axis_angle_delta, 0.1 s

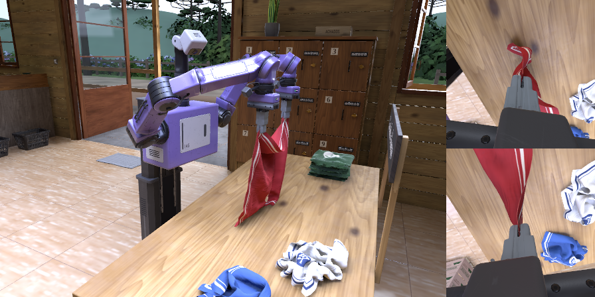R 510 -92 1172, -1 0 -100, 100 4 -1, 2. L 459 196 1174, 0 0 -100, 95 -31 0, 2. Base. Camera 1024 -1007 1414, -57 77 -29, 80 60 2

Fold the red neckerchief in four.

right position: -0.5 2.4 2.8; rotation: 0.11 -0.08 0.99 3.9; gripper: 0.0
left position: 0.2 2.8 2.7; rotation: 0.03 0.11 0.99 2.3; gripper: 0.0
base: 0.0 0.0 0.0
